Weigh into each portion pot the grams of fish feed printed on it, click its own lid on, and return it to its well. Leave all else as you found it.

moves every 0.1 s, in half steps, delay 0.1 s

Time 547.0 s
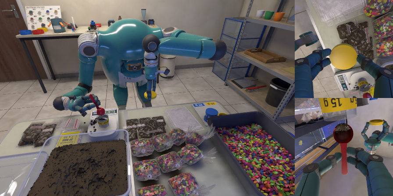C534 R441600391589471466532491594008t500488644i512513647m488513646e389634484 L503600410500600500485500401053t500536645i512466646m488465646e575552426

hold
hold
hold
hold
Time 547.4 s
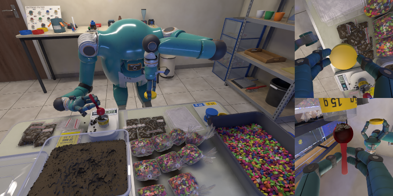C534 R441600391589470467532491594008t500488644i512513647m488513646e390635484 L503600410500600500485500401053t500536645i512466646m488465646e575552426

hold
hold
hold
hold
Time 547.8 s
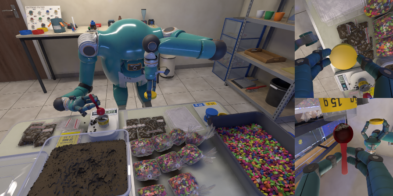C534 R441600391589470467532491594008t500488644i512513647m488513646e390635484 L503600410500600500485500401053t500536645i512466646m488465646e575552426

hold
hold
R496500502496500491500
R493502504494500483500
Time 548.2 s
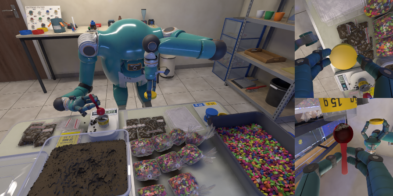C534 R441600391589470467532491594008t500488644i512513647m488513646e390635484 L503600410500600500485500401053t500536645i512466646m488465646e575552426

R495500503496500487500
hold
hold
hold
R496494502497500495500
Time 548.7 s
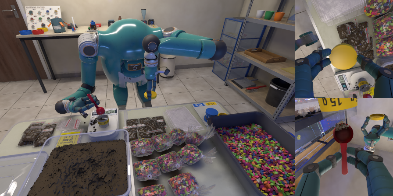C534 R440600391586462468532492594008t500488644i512513647m488513646e394636484 L503600410500600500485500401053t500536645i512466646m488465646e575552426

R495486503495500489500e527508496
R495484503494500487500e538510492
R496484502495500489500e537510493
R497490499498500492500
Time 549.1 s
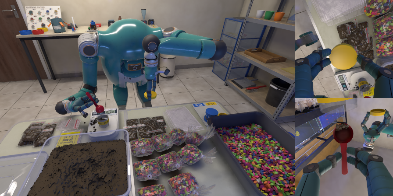C534 R439597392584456469531493595008t500488644i512513647m488513646e399637484 L503600410500600500485500401053t500536645i512466646m488465646e575552426

hold
R500500500
hold
hold
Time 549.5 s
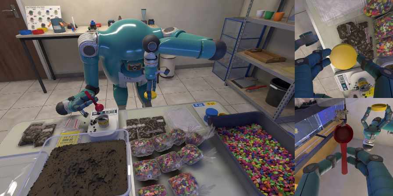C534 R439596392582452469531493595008t500488644i512513647m488513646e401638483 L503600410500600500485500401053t500536645i512466646m488465646e575552426

hold
hold
hold
hold
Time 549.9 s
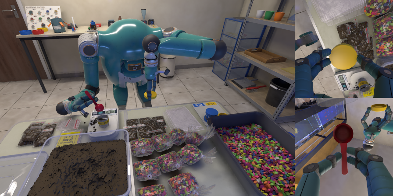C534 R439596392582452469531493595008t500488644i512513647m488513646e401638483 L503600410500600500485500401053t500536645i512466646m488465646e575552426

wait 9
R502496495503500510500 Lt500484497i500511498m500512499
R507494487508500521500 Lt500482496i500512498m500513498
R514490475516500537500
R521486461522500549500 L497500499t500483496
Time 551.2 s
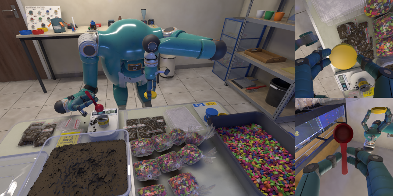C534 R439595391586459468531492595008t500488644i512513647m488513646e398637482 L503600410500600500485500401053t500535645i512466646m488465646e575552426

R527480442524500557500 L487500496500502500500
R529474425525500559500 L470502488500508500500t500484497i500511498
R532472408525502559500 L447504479500514500500
R529476396526506556500 L428504471500520500500
